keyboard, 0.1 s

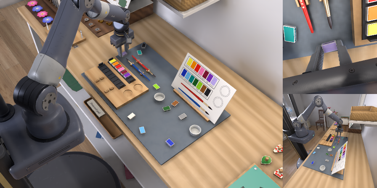R -103 1031 1144, 0 100 1, -74 1 -67, 29. Base. Camera 1056, -1 76 65, 100 1 0

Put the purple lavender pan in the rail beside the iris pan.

> r3 s1 x4
